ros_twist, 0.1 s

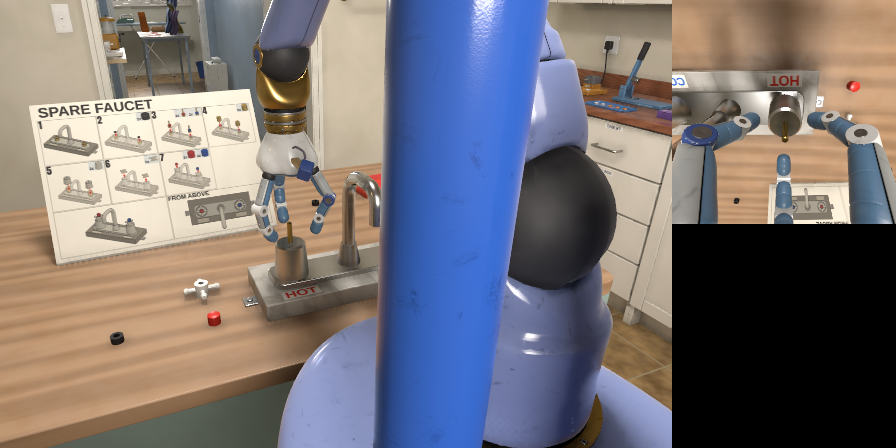R 483 78 966, 1 0 -100, 48 88 0, 62, tips 0 -39 146, 34 19 147, -34 19 147. Base. Camera -218 254 1290, 86 -31 -41, -34 -94 -1

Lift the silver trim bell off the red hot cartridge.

twist: {linear: {x: 0.000, y: 0.000, z: 0.000}, angular: {x: 0.00, y: 0.00, z: 0.00}}
gripper: {position: 0.061}
thumb: {thumb_x: 0.000, thumb_y: 0.000, thumb_z: 0.000}
index: {index_x: 0.000, index_y: 0.000, index_z: 0.000}
middle: {middle_x: 0.000, middle_y: 0.000, middle_z: 0.000}
cmd_vel: {linear: {x: 0.000, y: 0.000}, angular: {z: 0.00}}
